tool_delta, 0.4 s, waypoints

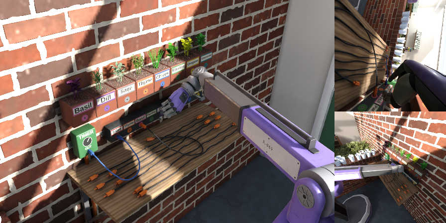R -17 733 1162, -79 60 11, -12 3 -99, 11, tips 15 27 122, 15 68 123, 6 36 87, -8 31 78, -19 32 70. Base. Camera 878, 0 53 85, 100 0 0

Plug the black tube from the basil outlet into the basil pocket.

R559501545t500501500i500500500m500500500r500500499l500500500
